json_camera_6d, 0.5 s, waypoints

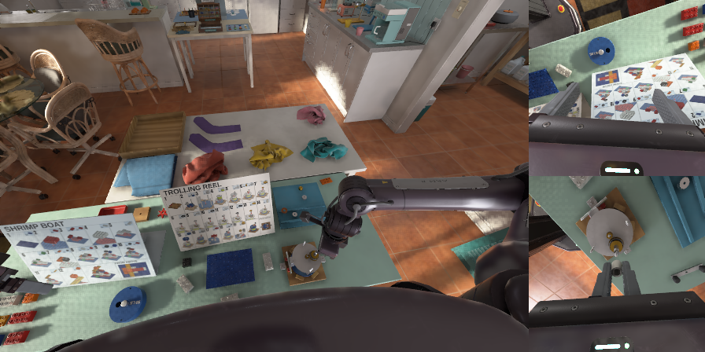R 193 234 624, 0 61 79, 38 -74 56, 15. L -560 247 435, 0 61 79, -98 -16 12, 110. Base. Camera 852, 0 -61 -79
{"right": {"position": [0.193, 0.234, 0.624], "rotation": [-0.926, -0.297, 0.232, 0.376, -0.736, 0.563], "gripper": 0.015}, "left": {"position": [-0.560, 0.247, 0.435], "rotation": [-0.197, 0.778, -0.597, -0.980, -0.157, 0.120], "gripper": 0.110}, "base": [0.000, 0.000, 0.000]}

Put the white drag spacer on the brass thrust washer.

{"right": {"position": [0.190, 0.247, 0.641], "rotation": [-0.926, -0.303, 0.223, 0.376, -0.739, 0.559], "gripper": 0.009}, "left": {"position": [-0.560, 0.248, 0.434], "rotation": [-0.197, 0.778, -0.596, -0.980, -0.157, 0.119], "gripper": 0.110}, "base": [0.000, 0.000, 0.000]}
